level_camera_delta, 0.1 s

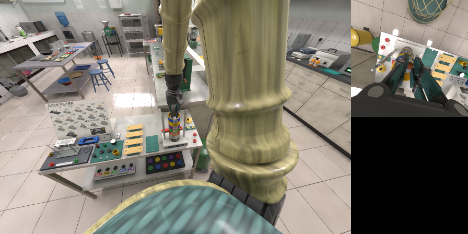R -9 470 517, 0 100 -1, -98 0 -19, 14. Base. Head -41 44. Camera 803, 0 69 72, 100 0 0

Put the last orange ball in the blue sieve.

R500511531501500500486 B500500500
